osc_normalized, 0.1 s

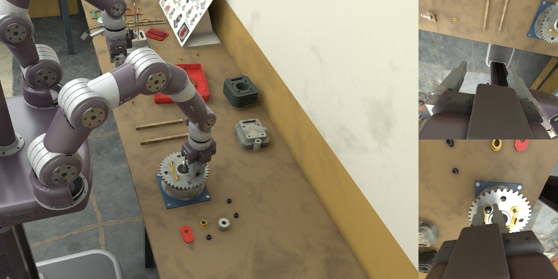R 462 -84 108, 0 0 -100, -97 -25 0, 22. L 285 221 311, 1 1 -100, -1 -100 -1, 94. Base. Camera 88 -1007 1199, 29 66 -69, 94 -32 9

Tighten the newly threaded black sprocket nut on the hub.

[0.000, 0.000, 0.000, 0.000, 0.000, 0.000, 0.42, 0.000, 0.000, 0.000, 0.000, 0.000, 0.000, -1.00, 0.000, 0.000, 0.000]
